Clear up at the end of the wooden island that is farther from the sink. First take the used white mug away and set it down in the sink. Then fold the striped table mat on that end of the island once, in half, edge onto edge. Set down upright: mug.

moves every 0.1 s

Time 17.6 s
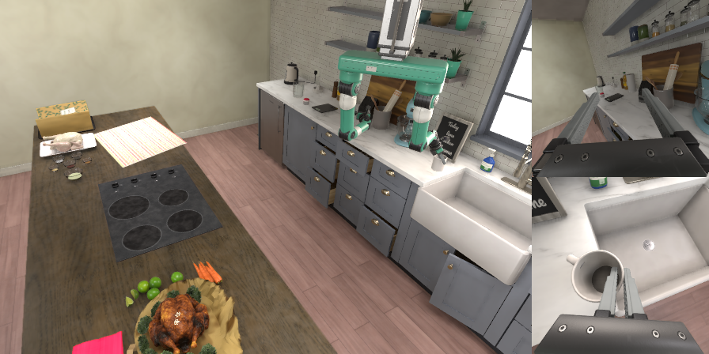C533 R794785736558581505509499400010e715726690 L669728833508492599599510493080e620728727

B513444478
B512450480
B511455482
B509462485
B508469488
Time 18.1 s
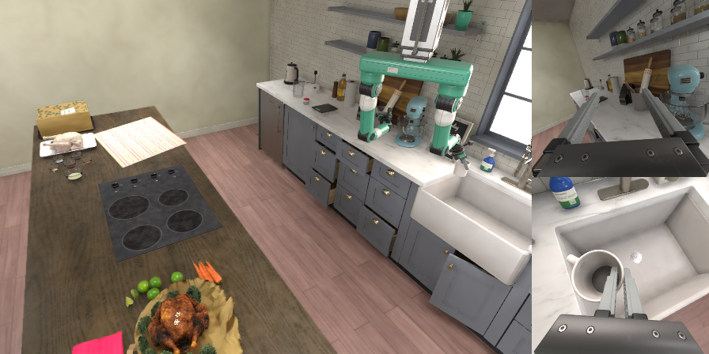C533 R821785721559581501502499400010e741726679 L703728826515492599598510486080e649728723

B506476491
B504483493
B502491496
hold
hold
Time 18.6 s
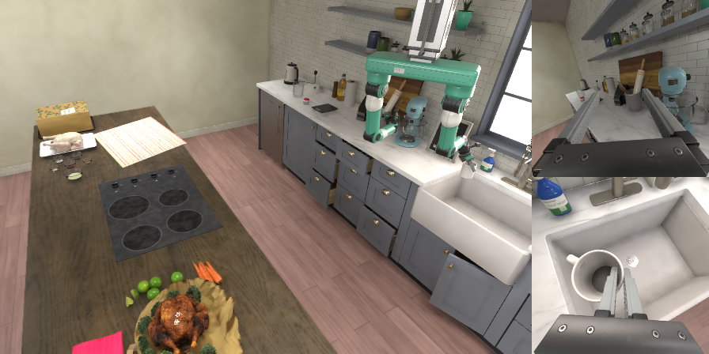C533 R828785717559581500500499400010e749726676 L712727824517492598598510484080e657728721

hold
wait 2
R500501500 L500502500
R500506500e500507500 L500507500e500507500
R500512500e500513500 L500513500e500513500
R500517500e500520500 L500518500e500520500
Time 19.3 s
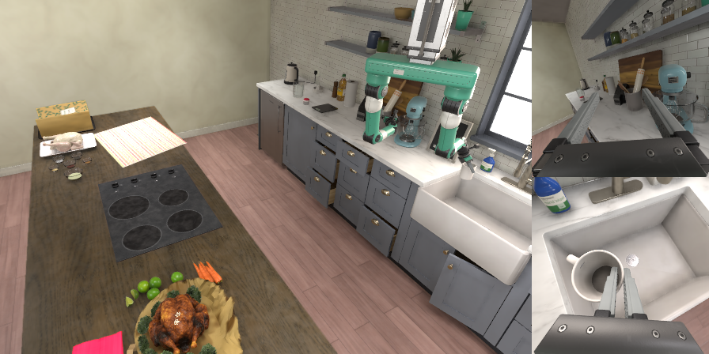C533 R828788717559581500500499400010e748728676 L711731824517492598598510484080e657730721

R500521500e500523500 L500522500e500523500
R500527500e500525500 L501528500e500525500
R500530500e500525501 L500531500e501525501
R500528501e500525501 L501529500e501525500
R500525501e500525500 L500526500e500525500
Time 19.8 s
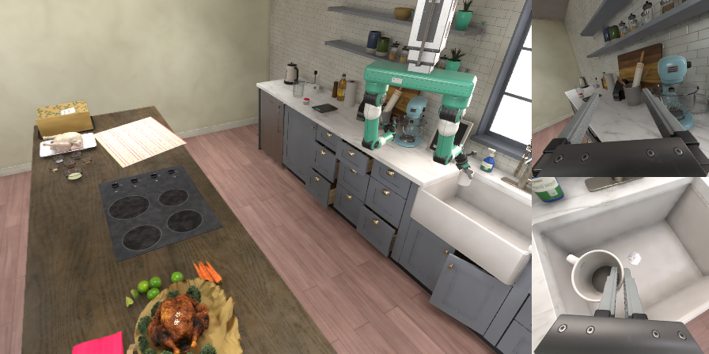C533 R828800717559581500500499400010e749738676 L711742824517492598598510484080e657740721

R500524500e500525500 L500524500e500525500
R500524500e500525500 L500525500e500525500
R500523500e500525500 L500524500e500525500
R500524500e500525500 L500525500e500525500
R500523500e500525500 L500524500e500525500
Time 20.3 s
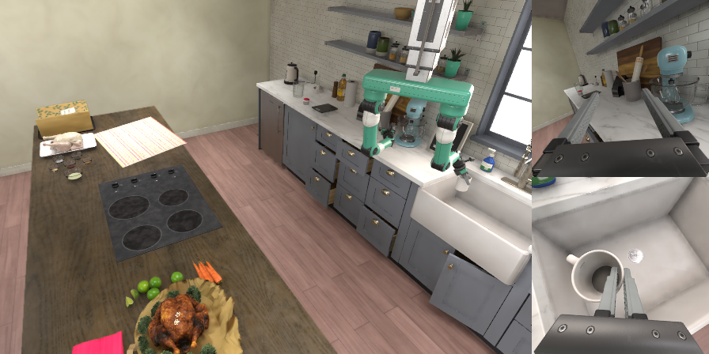C533 R828812717559581500500499400010e749749676 L711754824517492598598510484080e657752721

R500524500e500525500 L501525500e500525500
R500523500e500525500 L501524500e500525500
R500524500e500525500 L501525500e500525500
R500523500e500525500 L500524500e500525500
R500524500e500525500 L500525500e500525500
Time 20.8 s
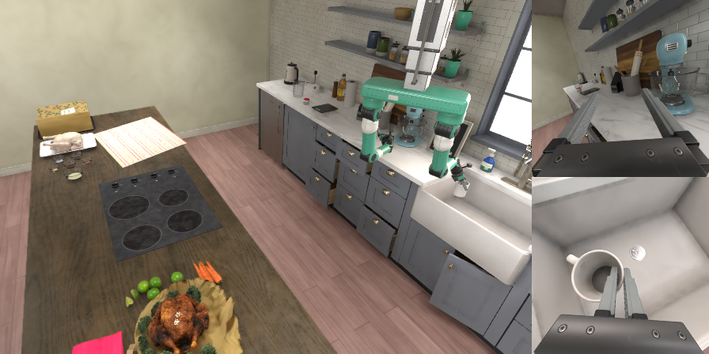C533 R828823717559581500500499400010e749760676 L712765823517492598598510484080e657763721

R500524501e500525500 L500525501e500525500
R500525501e500525500 L500525501e500525500
R500524501e500525500 L500524500e500525500
R500522500e500525500 L500524500e500525500
R500522500e500525500 L500524500e500525500
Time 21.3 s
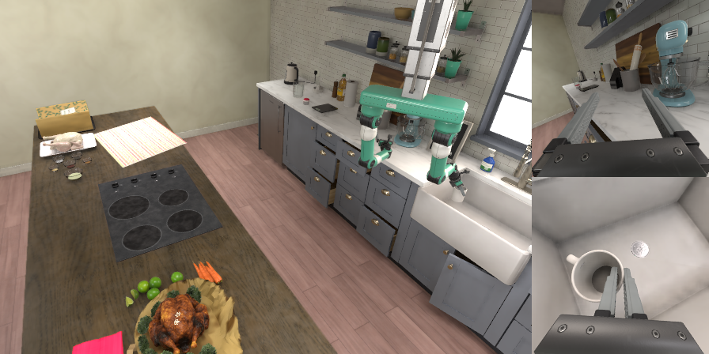C533 R828834717559581500500499400010e749772676 L711776824517492598598510484080e657774721

R500524500e500525500 L500525500e500525500
R500524500e500525500 L500524500e500525500
R501523500e500525500 L500524500e500525500
R501521500e500525500 L501522500e500525500
R500517500e499525499 L501518500e500525500
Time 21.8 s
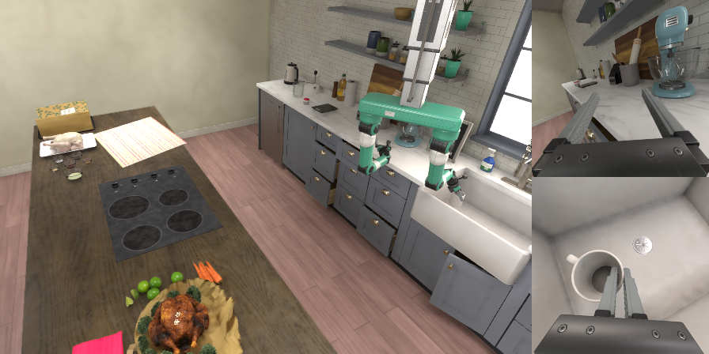C533 R828845717559581500500499400010e749783676 L711787824517492598598510484080e657785721

R500512500e499518499 L501513500e500518500
Re500510500 Le501510501
hold
hold
hold
R502506496501501500500
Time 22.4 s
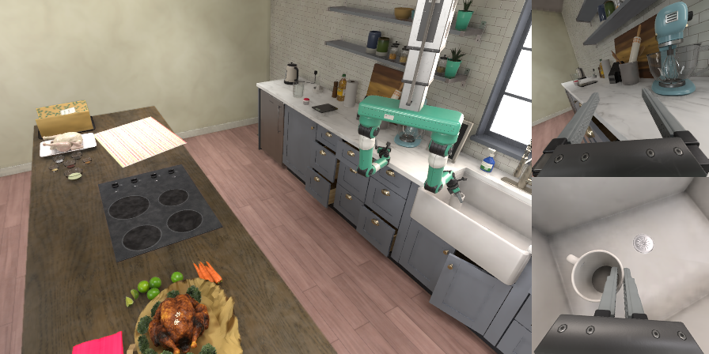C533 R828847717559581500500499400010e748787676 L712789824517492598598510484080e657790721

R505513490501503500500
R509524481500506500500
R512531475500507500500
R513535472500508500500
R512536473501508500500
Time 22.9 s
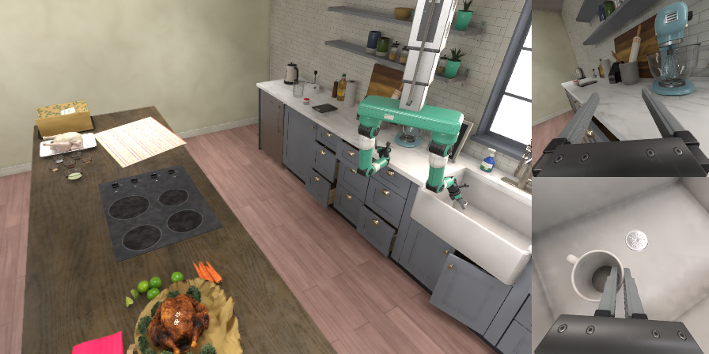C533 R832858709558581495492499400010e752787676 L712789824517492598598510484080e657790721

R509533480
R506528488500503500500
R502521495
R501515499
R500511501
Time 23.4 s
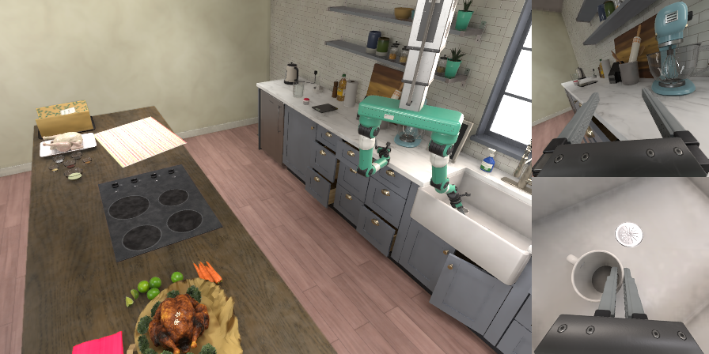C533 R835870703558581491487499401010e759784680 L712789824517492598598510484080e657790721

R500509501
R500505501 L500500500
hold
hold
hold
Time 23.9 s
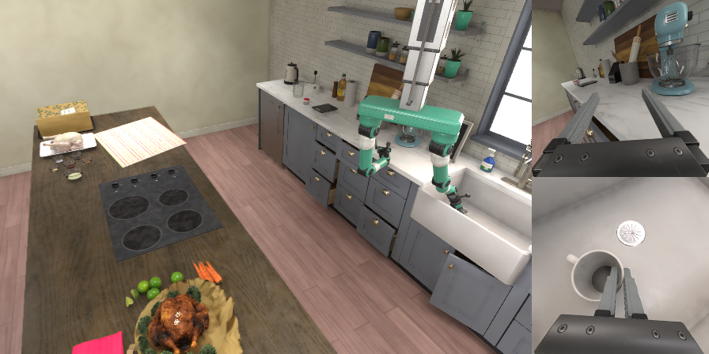C533 R835871704558581493487501401010e761782681 L712789824517492598598510484080e657790721

hold
R498503498498500500540
R498503498498500500540
R497503497498500500540
R498501498499501500539
hold
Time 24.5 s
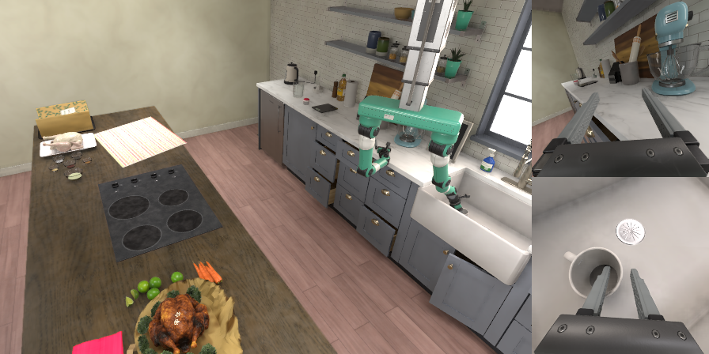C533 R835872703558581492487500401037e761782682 L711789824517492598598510484080e657790721

hold
hold
hold
R500496499 L499501500499499499500
R500488499 L499502500497497497500
R500478499 L498503500493494495500
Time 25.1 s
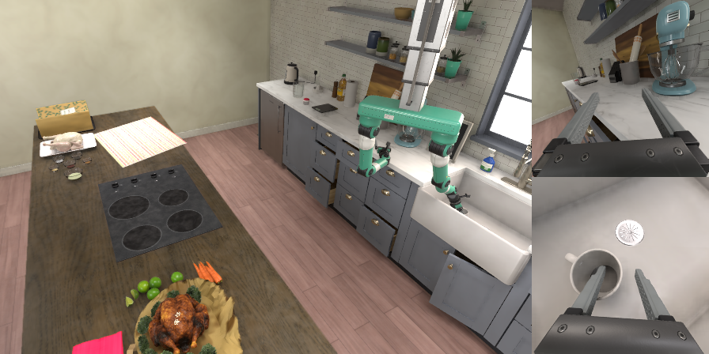C533 R835871703558581492486500401055e760783680 L711789824516493598598509485080e657790721

R500469500 L497505500490491492500
R499461502 L497506500487489490475
R497454504 L497508499486488489500
R494450510502502500500 L497508499485488489500
R489451518503504501500 L496508499485488489500
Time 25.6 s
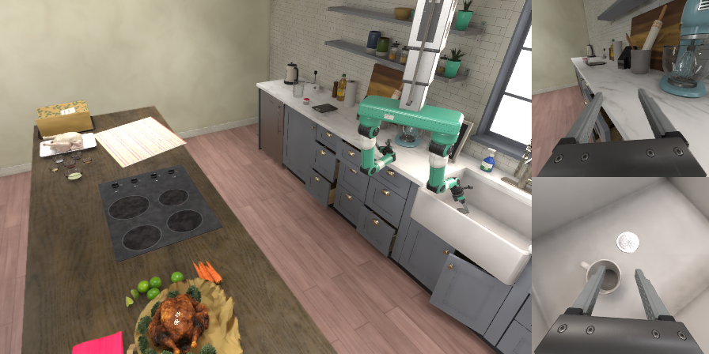C533 R834855704558581492486500401055e751787675 L710792823501508600600494499066e663788724

R486453525505506502500 L496508499485488489500
R483455529506507502500 L497507498485487489500
R483456531506508502500 L497508498485487489500
R482456531506508502500 L498508497485488489500
R482456532506508503500 L497508498485488489500
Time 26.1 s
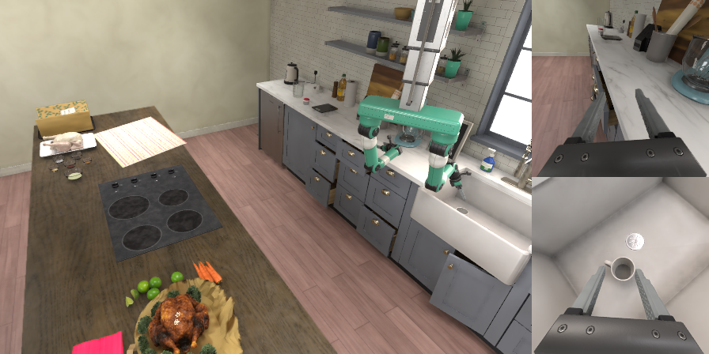C533 R826832717555584493476508403055e750786679 L708796823485534593595478524055e671785729

R481457533506507503500 L497507497485488489500
R480461536506507502500 L498507497485487489500
R478468540506508502500 L498507496485487489500
R475474543507508503500 L498507497485487488500
R474479546507508503500 L498507497486488488500
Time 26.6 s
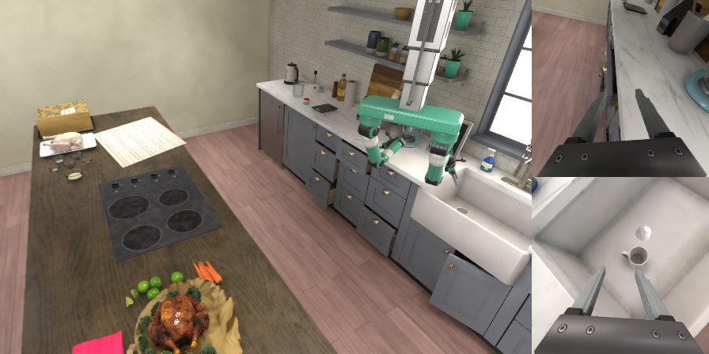C533 R817816733551586496464517408055e753782690 L707799821476557579583470547055e678781736

R473481547506507503500 L499507496486488489500
R473481547506507502500 L499507496485488489500
R474481546506507502500 L499507496485487489500
R475483544506507502500 L499507496485487489500
R478486537505506502500 L500507495485488489500
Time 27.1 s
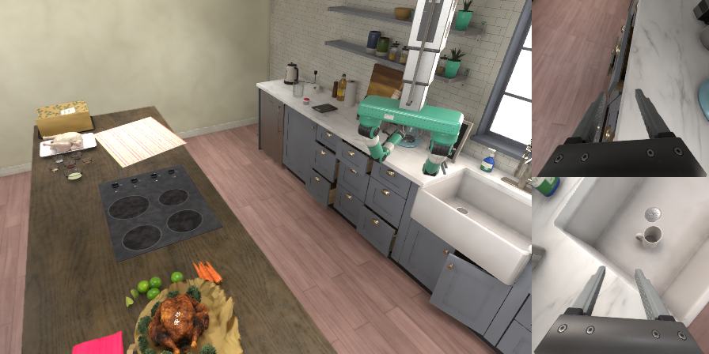C533 R804808753548588498454523415055e752774704 L707802819475577559566469568055e682775744

R484489528504504502500 L500506495486488489500
R490493518503503502500 L500505496488490490500
R495496509502501501500 L500503497491492493500
L500502498494495496500
L500501499
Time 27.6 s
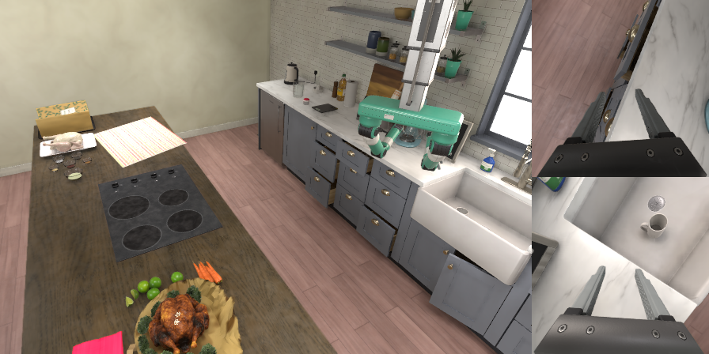C533 R799805761546589500450526418055e751770710 L707804818479588542551474582055e683770751

L500501499498499499500
hold
L500500500
hold
B500502501
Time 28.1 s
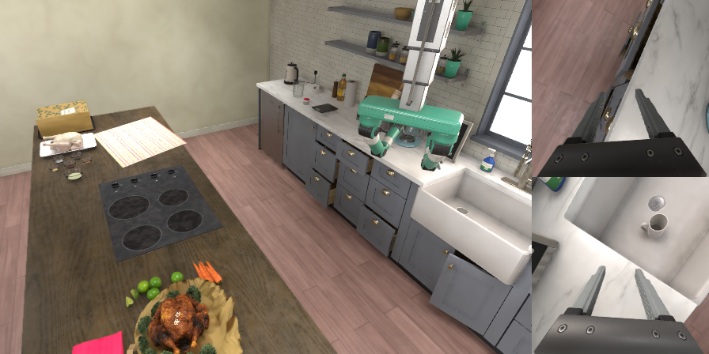C533 R800805761546589500450526418055e751770710 L707804818479589540550475583055e683770751

B499508505
B497517510
B495527515
B494535520
B493543525
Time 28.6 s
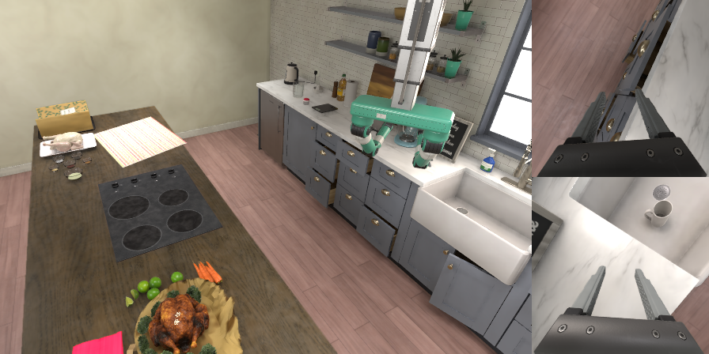C533 R783804772546589503454526415055e740770716 L688804823477589539546474585055e670770755

B491550529
B490555533
B489560536
B488564538
B488567539
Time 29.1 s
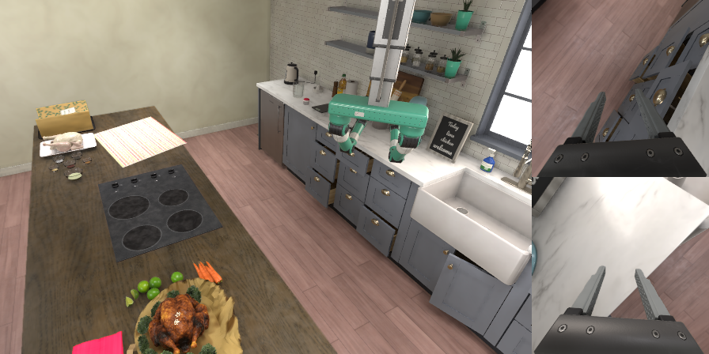C533 R741804794545589508466526410055e707770733 L639804833472589536534474590055e633770762

B487568540
B487568540
B487567540
B488565539
B489562536
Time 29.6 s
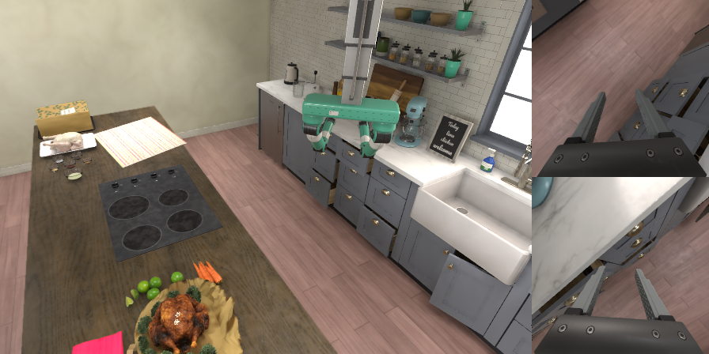C533 R694805811544589514478526406055e664770747 L588804835467589532522474594055e587770765

B490557533
B491551530
B492545527
B493538522
B495529517
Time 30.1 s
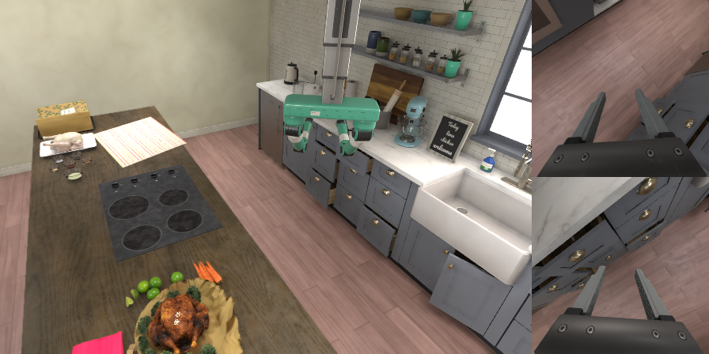C533 R652805820542589519489526404055e632770753 L544804832464589528511474596055e553770762

B497520512
B498512507
B500506504
B502506504
B505514509
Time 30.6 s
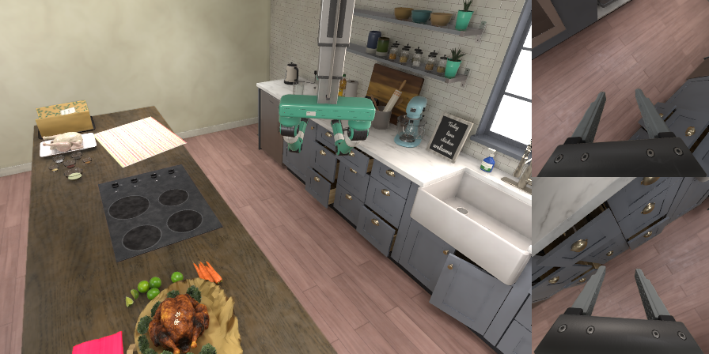C533 R644804822541589521492526404055e624770754 L536804831463589527508474596055e545770762

B507524515
B509533520
B512541525
B514548529
B515554533
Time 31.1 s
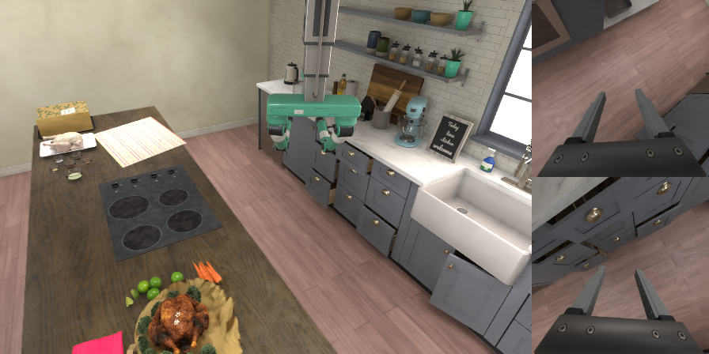C533 R617804834539589524499526403055e602770764 L509804834461589524501474597055e522770765

B516558536
B517562538
B518565539
B519567541
B518567541
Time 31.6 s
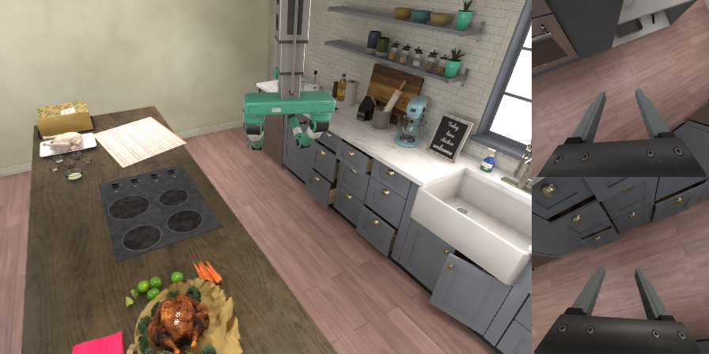C533 R559805850535589530515526405055e560770778 L452804834458589517485474596055e481770768

B518566541
B518564540
B517561538
B516557534
B514551531
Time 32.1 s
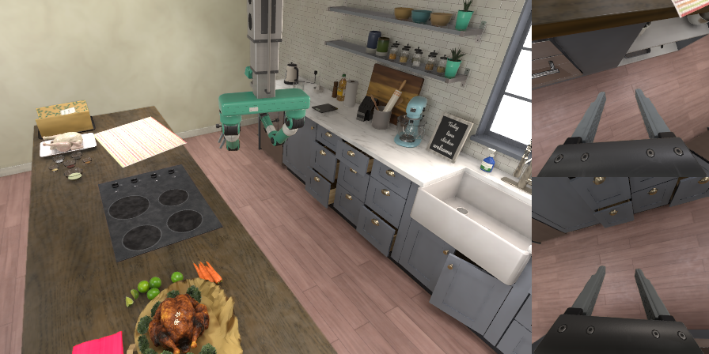C533 R506805857531589534528526408055e516770786 L403804825456589511472474593055e440770764

B513544528
B511537523
B509530518
B506522513
B504512508
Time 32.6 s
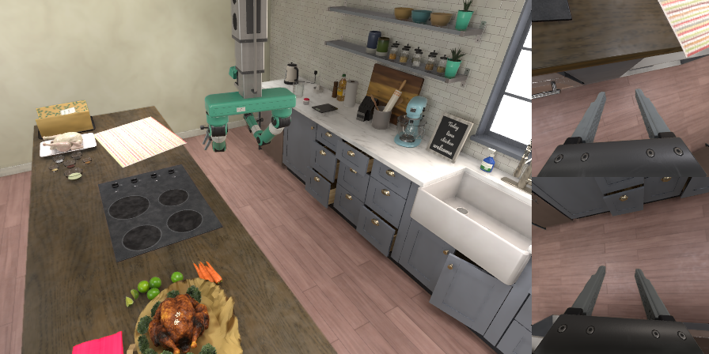C533 R479805857528589536535526410055e492770787 L378804818455589508465474590055e417770759

B502505504
B504504504
B510510508
B517518514
B523525520
